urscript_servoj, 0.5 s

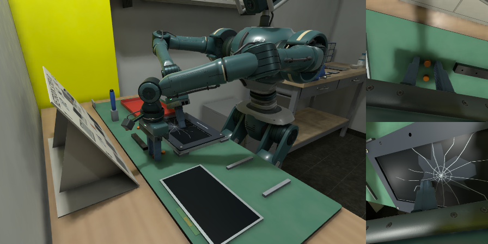R joints 97 27 -112 103 -80 47 -110, 427 1 38, 0 43 -90, 1 -90 -43, 0. L joints 94 11 -117 50 -69 73 -144, 601 115 24, -1 0 -100, 1 -100 0, 30. Torso joints 384. Base. Camera 834 639 392, -49 -77 -41, -84 53 2
servoj([1.6868, 0.4788, -1.9462, 1.8053, -1.3884, 0.8130, -1.9278]) # right
rq_move(255) # right
servoj([1.6408, 0.1873, -2.0347, 0.8779, -1.2106, 1.2817, -2.5083]) # left
rq_move(186) # left
set_torso([0.384])
set_base([0.000, 0.000, 0.0000])

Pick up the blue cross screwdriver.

servoj([1.7801, 0.5242, -1.9003, 1.7655, -1.2828, 0.9742, -1.9352]) # right
rq_move(141) # right
servoj([1.8019, 0.3650, -2.0626, 1.1631, -1.1926, 1.2990, -2.4168]) # left
